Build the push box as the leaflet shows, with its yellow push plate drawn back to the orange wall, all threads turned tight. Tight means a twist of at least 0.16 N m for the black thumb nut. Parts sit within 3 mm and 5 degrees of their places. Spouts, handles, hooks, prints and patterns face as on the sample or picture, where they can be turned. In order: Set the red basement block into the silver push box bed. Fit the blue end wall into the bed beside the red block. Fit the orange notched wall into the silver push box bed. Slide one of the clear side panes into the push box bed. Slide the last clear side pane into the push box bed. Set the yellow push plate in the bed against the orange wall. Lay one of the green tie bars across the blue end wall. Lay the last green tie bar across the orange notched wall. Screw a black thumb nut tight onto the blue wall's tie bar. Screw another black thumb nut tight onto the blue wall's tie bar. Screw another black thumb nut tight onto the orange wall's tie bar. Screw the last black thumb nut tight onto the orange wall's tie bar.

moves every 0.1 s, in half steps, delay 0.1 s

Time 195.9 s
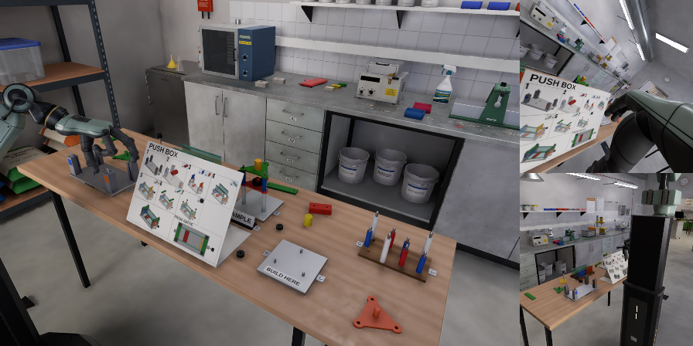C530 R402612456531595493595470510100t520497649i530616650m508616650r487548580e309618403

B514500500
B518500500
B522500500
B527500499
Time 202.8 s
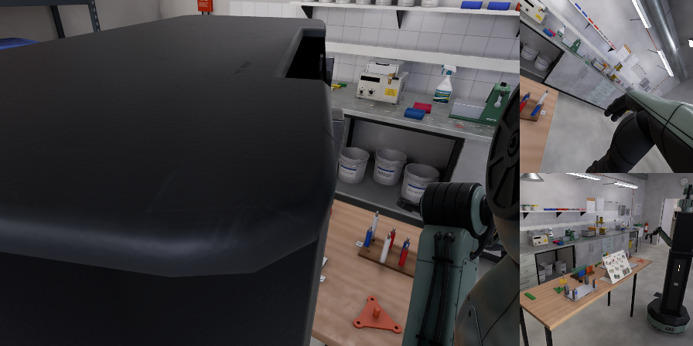C530 R616612368530595507582470549100t520497649i530616650m508616650r487548580e558618280

B552502542
B548502539
B543502536
B537502531
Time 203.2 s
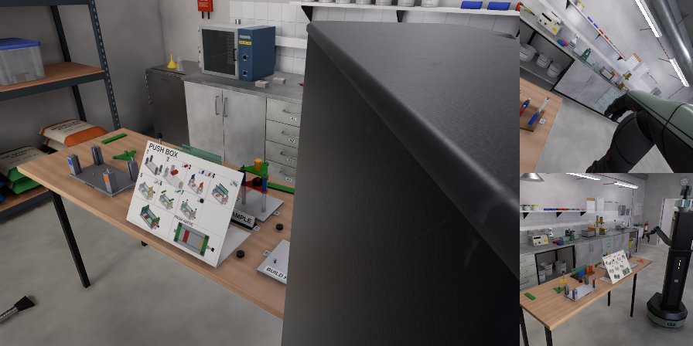C530 R627612377529595511575470560100t520497649i530616650m508616650r487548580e580618282

R498500500 B531501524
B524501518
B516501513
R498498498 B508501508
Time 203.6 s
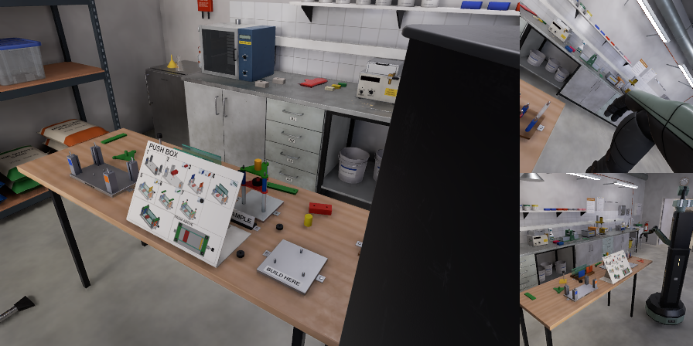C530 R633612382528595513570470565100t520497649i530616650m508616650r487548580e591618284

hold
hold
hold
hold
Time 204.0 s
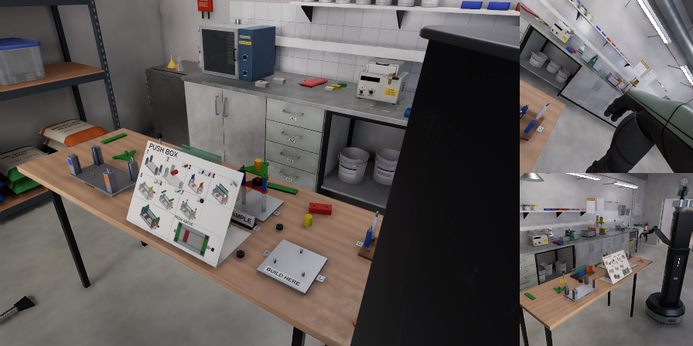C530 R633611382528595513570470565100t520497649i530616650m508616650r487548580e591618284

hold
hold
hold
hold
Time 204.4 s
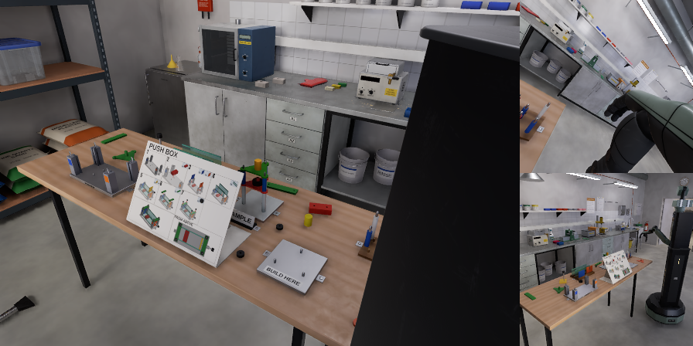C530 R633612383528595513570470565100t520497649i530616650m508616650r487548580e591618284

B501500500
B503500502
B506500505
B510500508
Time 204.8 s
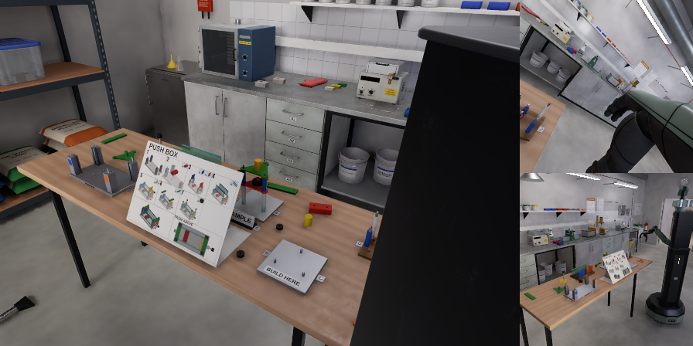C530 R633611383528595514569470566100t520497649i530616650m508616650r487548580e592618284

B513500510
B516500512
B520500514
B524500517
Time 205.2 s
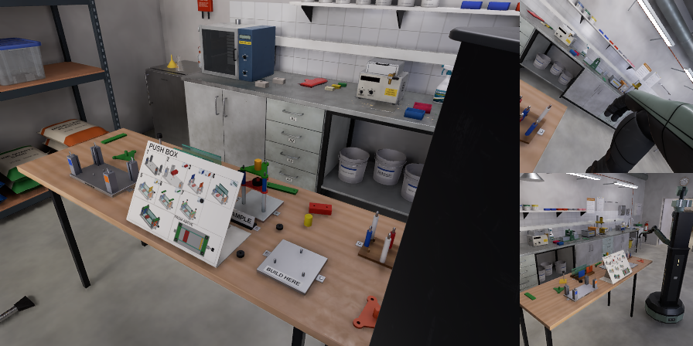C530 R635611386528595515566470569100t520497649i530616650m508616650r487548580e599618286

B526500520
B529500523
B532501526
B536501530
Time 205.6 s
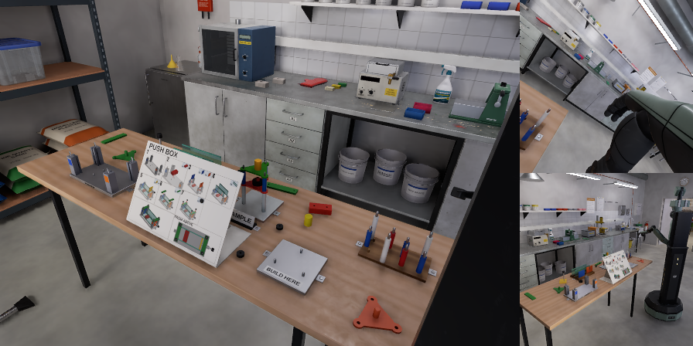C530 R640611392527595517561470573100t520497649i530616650m508616650r487548580e612618290

R500500502 B539501531
B541501534
B543501537
B546501539
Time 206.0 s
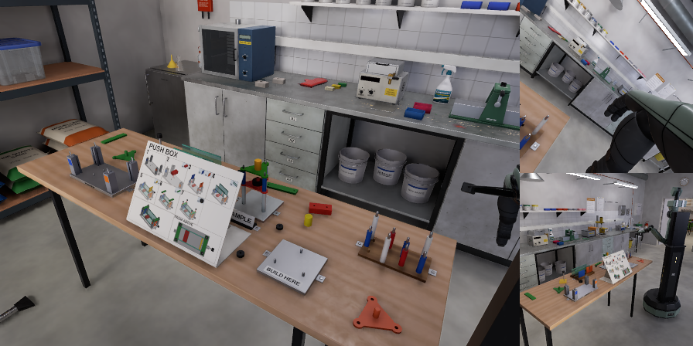C530 R645611402525595519553470579100t520497649i530616650m508616650r487548580e629618297

B549502542
B551502545
B553502545
B555502547
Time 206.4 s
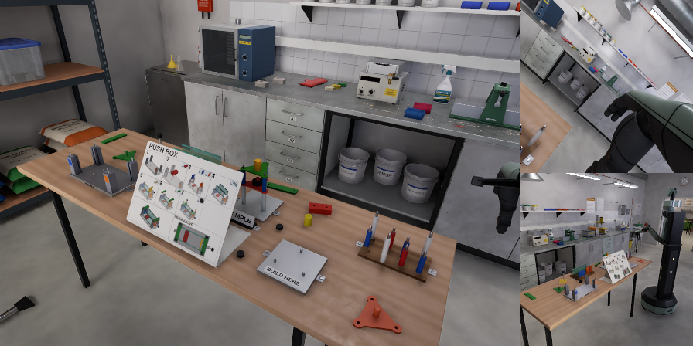C530 R650611412522595522544470585100t520497649i530616650m508616650r487548580e643618305

B557503549
B559503551
R498500500 B561503553
B562503552
